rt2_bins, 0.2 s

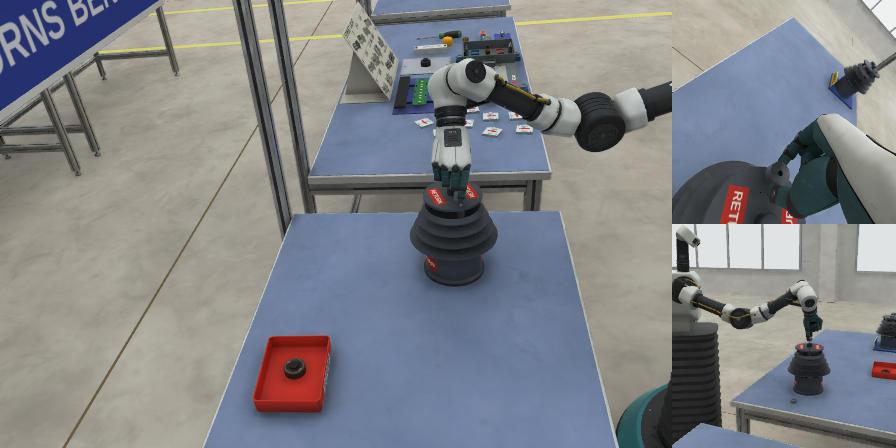R 609 -342 237, 0 0 -100, 45 89 0, 11, tips 15 28 124, 15 64 125, 7 45 63, -10 43 56, -22 42 51. Base. Camera 1152 620 923, -22 -80 -56, -93 34 -12

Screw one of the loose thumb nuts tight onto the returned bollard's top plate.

0 128 128 124 128 128 128 255 128 128 128 128 128 128 128 128 128 128 128 128 128 128 128 128 128 128
